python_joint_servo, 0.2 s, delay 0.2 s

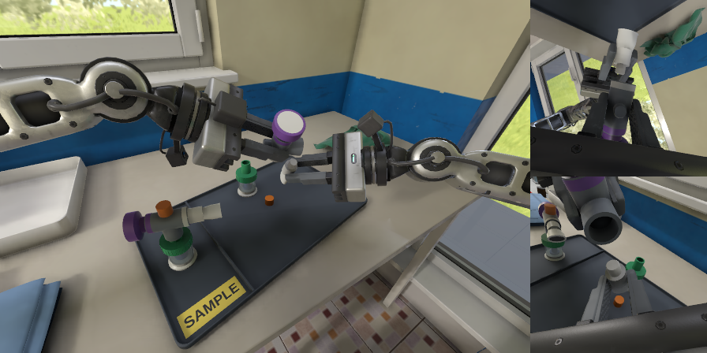R joints 48 81 -53 127 -63 21 -65, 436 -160 887, 53 80 -29, 81 -37 46, 23. L joints 97 27 -85 104 -65 34 128, 411 -120 959, 4 -90 -44, 84 -21 50, 28. Torso joints 228. Base. Head -15 36. Camera 125 -22 1117, 78 -21 -59, -26 -97 0
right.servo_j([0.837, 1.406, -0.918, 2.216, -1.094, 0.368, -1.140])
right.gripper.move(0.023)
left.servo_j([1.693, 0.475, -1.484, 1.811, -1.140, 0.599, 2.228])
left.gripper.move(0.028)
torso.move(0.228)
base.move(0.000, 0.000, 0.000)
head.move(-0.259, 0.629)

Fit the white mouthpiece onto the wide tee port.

right.servo_j([0.836, 1.401, -0.917, 2.220, -1.100, 0.361, -1.149])
right.gripper.move(0.000)
left.gripper.move(0.000)
